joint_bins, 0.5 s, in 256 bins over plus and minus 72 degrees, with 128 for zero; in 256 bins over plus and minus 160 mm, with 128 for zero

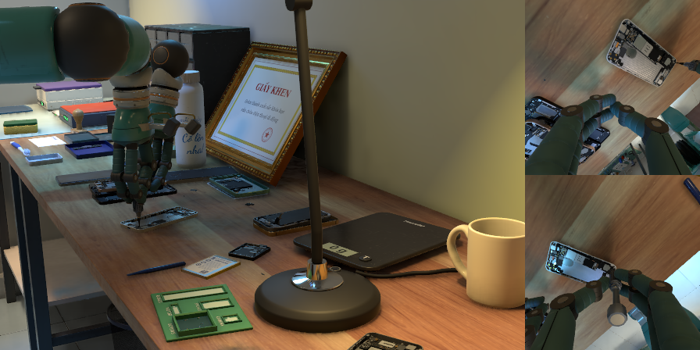R joints 107 56 -78 103 90 -84 -153, 499 -114 68, 0 -1 -100, -72 -70 1, 4, tips 0 -11 144, 12 11 146, -12 11 146. L joints 103 30 -65 58 -85 95 -88, 557 18 49, -28 -13 -95, -70 -65 29, 0, tips 0 5 145, 12 -3 147, -12 -5 146. Torso joints 381. Base. Camera 172 -1256 391, 43 87 -25, 90 -45 -2

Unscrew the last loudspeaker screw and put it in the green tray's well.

128 128 128 128 128 128 128 0 128 128 128 128 128 128 128 128 128 128 128 128 128 128 128 128 0 128 128 128 128 128 128 128 128 128 128 128 128 128
